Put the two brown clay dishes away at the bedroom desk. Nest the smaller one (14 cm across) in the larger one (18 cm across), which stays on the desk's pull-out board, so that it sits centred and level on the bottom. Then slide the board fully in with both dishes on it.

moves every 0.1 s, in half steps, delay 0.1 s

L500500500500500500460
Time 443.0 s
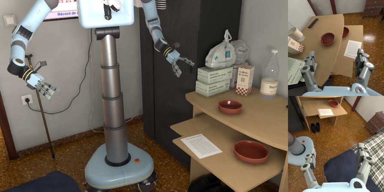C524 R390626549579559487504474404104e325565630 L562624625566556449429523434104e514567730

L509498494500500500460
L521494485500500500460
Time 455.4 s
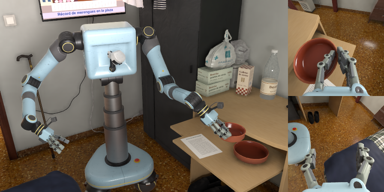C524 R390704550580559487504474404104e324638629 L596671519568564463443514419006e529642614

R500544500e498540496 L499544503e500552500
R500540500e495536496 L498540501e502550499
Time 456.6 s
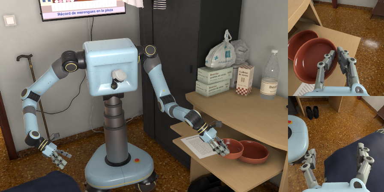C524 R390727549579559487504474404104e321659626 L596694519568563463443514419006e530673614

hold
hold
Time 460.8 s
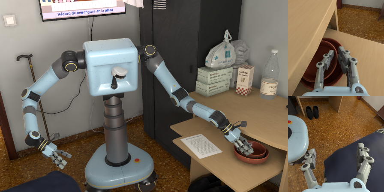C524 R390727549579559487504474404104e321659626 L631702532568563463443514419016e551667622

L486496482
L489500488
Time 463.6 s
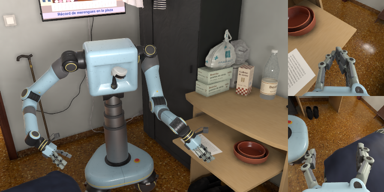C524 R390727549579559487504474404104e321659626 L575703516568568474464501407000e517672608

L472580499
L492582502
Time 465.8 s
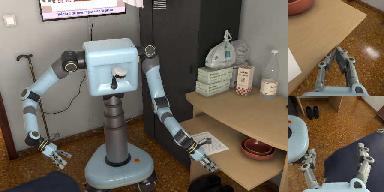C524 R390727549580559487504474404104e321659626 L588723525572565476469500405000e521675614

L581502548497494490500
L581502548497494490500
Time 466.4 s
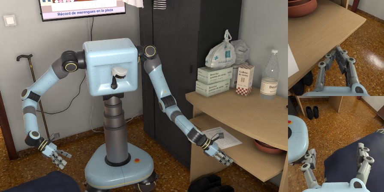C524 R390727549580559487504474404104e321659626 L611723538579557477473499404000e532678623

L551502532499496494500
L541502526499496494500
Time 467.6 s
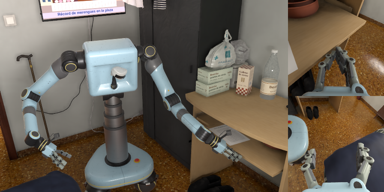C524 R389727549580559487504474404104e321659626 L623723546582553477474499403000e540677628

hold
L504498503
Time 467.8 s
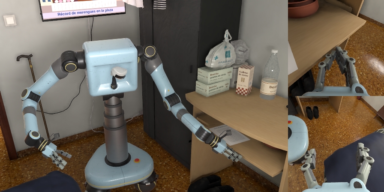C524 R390727549580559487504474404104e321660626 L623723546582553477474498403000e540677628

L488496495501498497540
L465488480502498499540
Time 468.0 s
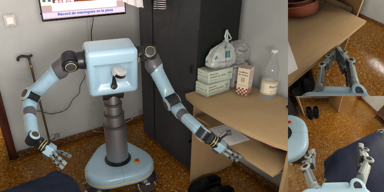C524 R390727549580559487504474404104e321660626 L623723546582553478474499403000e540677628

L439476464500498500540
L423458452500500500540
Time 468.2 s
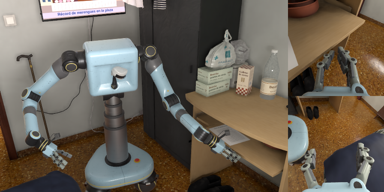C524 R390727549580559487504474404104e321659625 L620722544582553479475500403017e538678628

L421450451500500500540
L430446455500500500540
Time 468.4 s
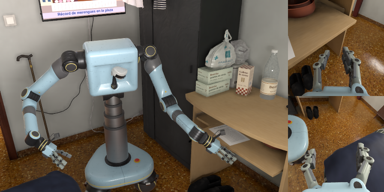C524 R389727549579559487504474404104e321659626 L611718539582553478475499403045e534678625

L440452463500500500540
L458464475500500500538
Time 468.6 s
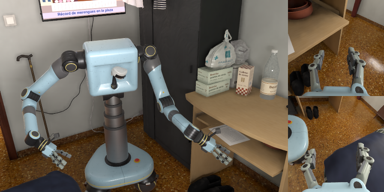C524 R389727549579559487503474404104e321659626 L604713535582553478475499403074e529678622

L473476487
L488488495
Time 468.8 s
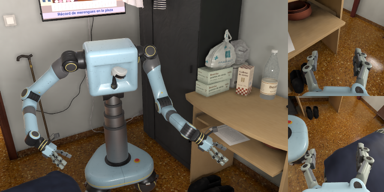C524 R389727549580559487504474404104e321659626 L600709532582553478475499403102e526678620

hold
hold
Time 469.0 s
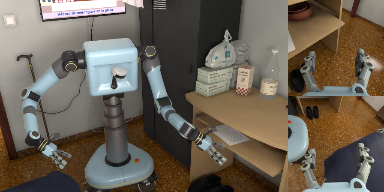C524 R390727549580559487504474404104e321659626 L599708532582553478475499403104e525678620

hold
hold
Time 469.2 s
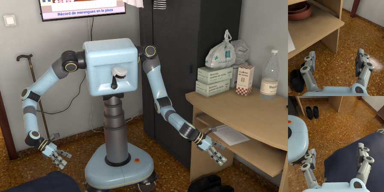C524 R390727549580559487504474404104e321659626 L599708532582553478475499403104e525678620

hold
hold
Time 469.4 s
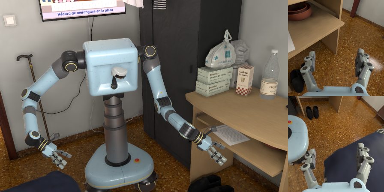C524 R390727549580559487504474404104e321659626 L599708532582553478475499403104e525678620

hold
hold
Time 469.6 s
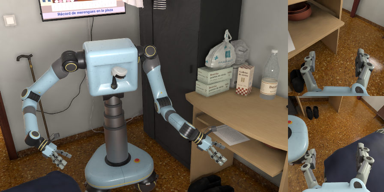C524 R390727549580559487504474404104e321659626 L599708532582553478475499403104e525678620

hold
hold
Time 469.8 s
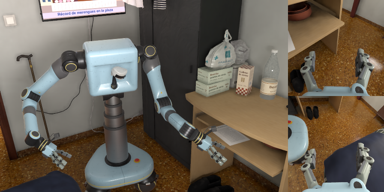C524 R390727549579559487504474404104e321659626 L599708532582553478475499403104e525678620

L500498500
hold
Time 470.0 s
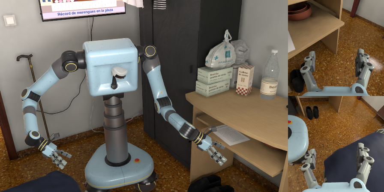C524 R390727549579559487504474404104e321659626 L599708532582553478475499403104e525678620

hold
hold
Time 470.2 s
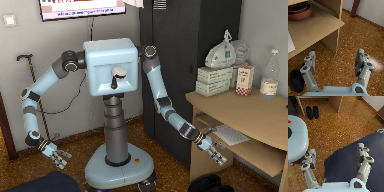C524 R390727549579559487504474404104e321659626 L599708532582553478475499403104e525678620

hold
hold
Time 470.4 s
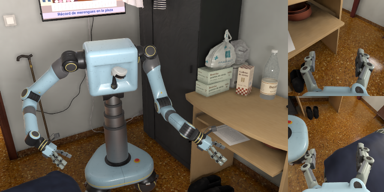C524 R390727549579559487504474404104e321659626 L599708532582553478475499403104e525678620

done
